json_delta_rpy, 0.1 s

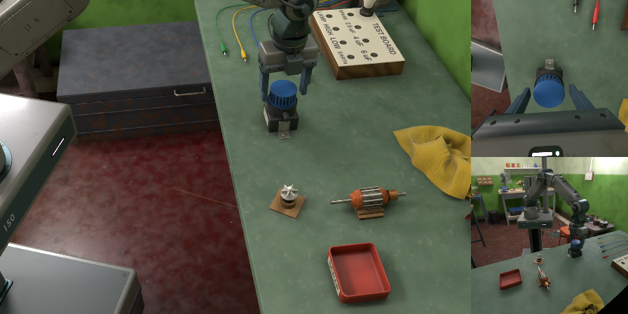R 604 344 88, -1 1 -100, 88 47 0, 78. Camera 684 -536 809, -14 67 -73, 98 22 2

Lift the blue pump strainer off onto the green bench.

{"arm": {"position": {"x": -0.2, "y": 0.1, "z": -0.5}, "grip": 0.41}}
